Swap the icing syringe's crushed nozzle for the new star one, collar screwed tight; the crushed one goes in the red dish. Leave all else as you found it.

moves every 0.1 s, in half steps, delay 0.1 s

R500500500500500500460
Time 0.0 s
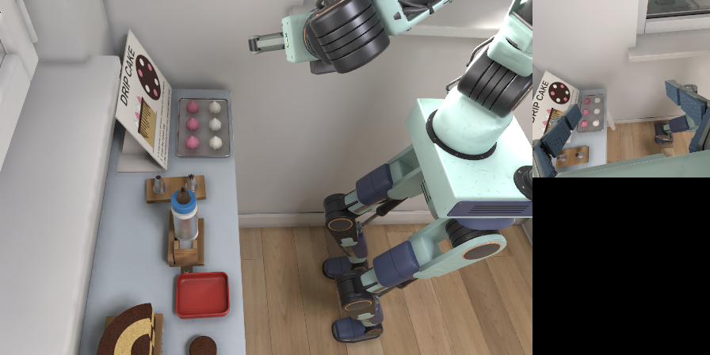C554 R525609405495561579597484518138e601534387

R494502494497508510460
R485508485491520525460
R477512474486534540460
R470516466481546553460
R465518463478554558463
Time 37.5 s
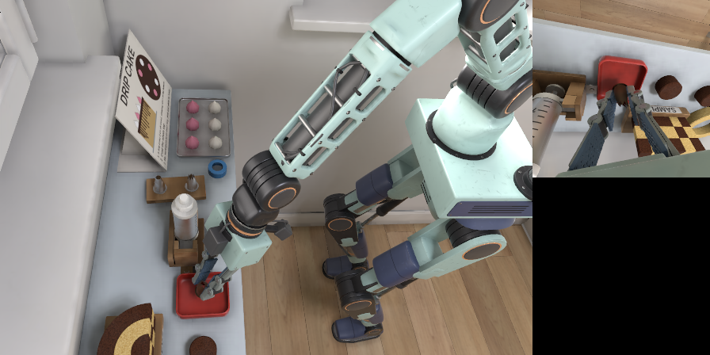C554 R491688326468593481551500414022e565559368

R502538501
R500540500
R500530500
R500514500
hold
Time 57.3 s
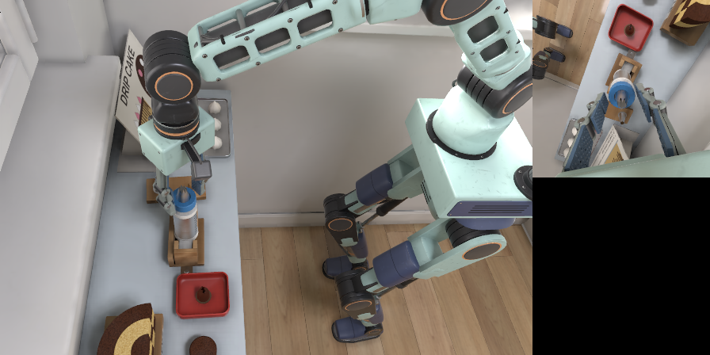C554 R479658354500600500446500416052e560560375

R500500500500392500500
R501500498499394497500
R500502500499392497500
R500502500498394499500
R501500498498392499500
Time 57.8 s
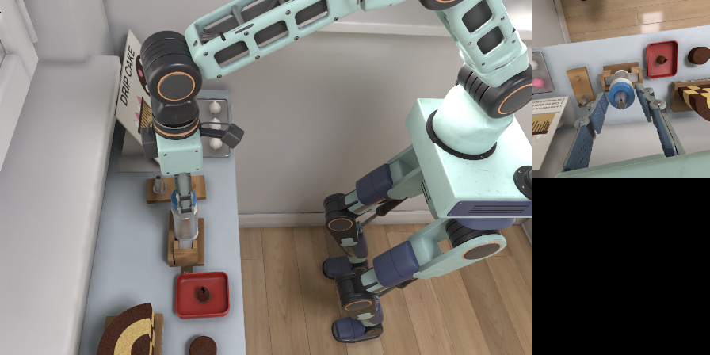C554 R479658354500600500534500406052e558560380

R500500500500392500500
R500500500500392500500
R500500500498394499500
R500500500498394499500
R500502500500392500500
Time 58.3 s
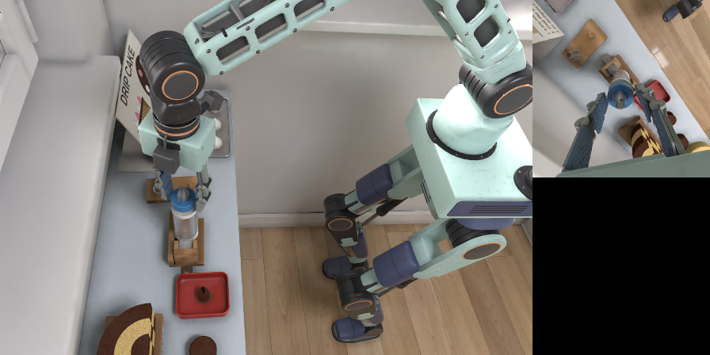C554 R479658354500600499599500489052e555560388

R501502498500392500500
R501500498501392498500
R500500500501394498500e492506516
R500500500498398499500
R500500500498414499500
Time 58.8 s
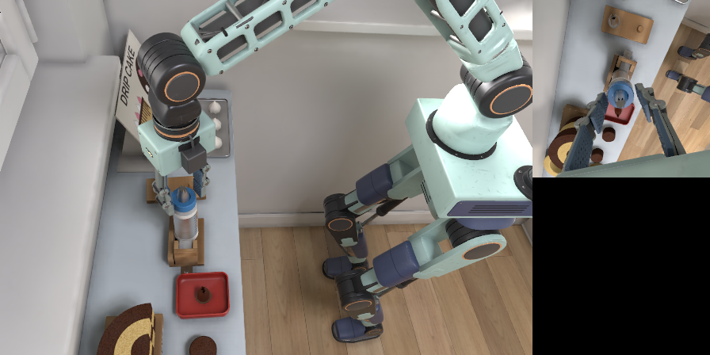C554 R479658354500600500563500578052e553562393

R500500500500440500500
R500500500500468500500
hold
hold
R500500500500500500460
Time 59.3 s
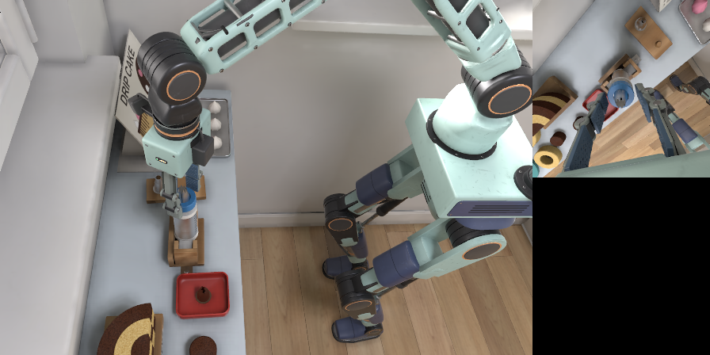C554 R479658354500600500538500592052e552562395

R500500500500500500460
R500500500500500500460
R500500500500500500490
R500500500500500500490
R500500500500500500490
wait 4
R500500500500524500500
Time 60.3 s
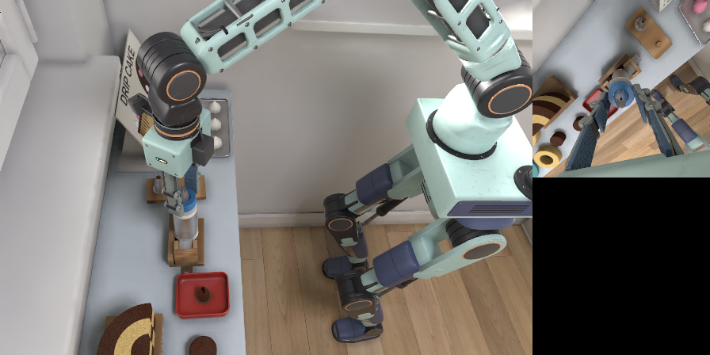C554 R479658354500600500538500592042e552562395

R500500500500550500500
R500500500500576500500
R500500500502596501500
R500500500502606501500
R499500502502608501500
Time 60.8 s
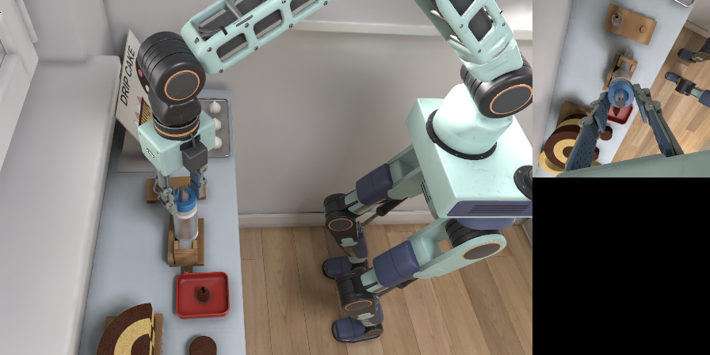C554 R479658354500600500586500552042e554561391

R501500503502606501500
R501500503502608501500
R499500502502608501500
R499502502500608500500
R500502500502608501500
